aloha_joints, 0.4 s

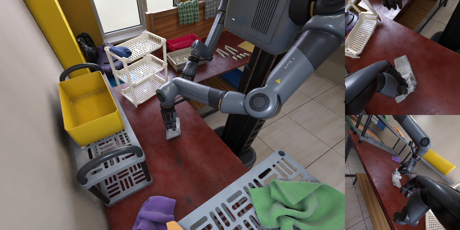R joints -55 47 -23 117 -35 6 45, 227 -219 101, 21 14 -97, 80 54 25, 52, tips 17 13 123, 27 81 125, 6 81 124, -16 81 121. L joints 38 14 -71 80 44 -76 -31, 438 -16 66, 9 53 -84, 17 83 54, 0, tips 16 -40 125, 24 -52 125, 6 -52 125, -13 -48 121. Torso joints 801. Base. Camera 666 444 743, -29 -59 -75, -88 47 -3
[0.663, 0.253, -1.241, 1.394, 0.765, -1.321, -0.549, 0.00, 0.016, -0.040, 0.125, 0.024, -0.052, 0.125, 0.006, -0.052, 0.125, -0.013, -0.048, 0.121, -0.963, 0.821, -0.404, 2.046, -0.612, 0.105, 0.791, 0.54, 0.017, 0.013, 0.123, 0.027, 0.081, 0.125, 0.006, 0.081, 0.124, -0.016, 0.081, 0.121, 0.801, 0.000, 0.000, 0.000]

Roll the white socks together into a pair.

[0.746, 0.088, -1.378, 1.203, 0.696, -1.416, -0.529, 0.00, 0.019, -0.063, 0.115, 0.023, -0.037, 0.119, 0.006, -0.044, 0.122, -0.013, -0.048, 0.121, -0.964, 0.820, -0.404, 2.046, -0.612, 0.106, 0.791, 0.55, 0.017, 0.013, 0.124, 0.027, 0.082, 0.124, 0.006, 0.081, 0.124, -0.016, 0.081, 0.121, 0.801, 0.000, 0.000, 0.000]
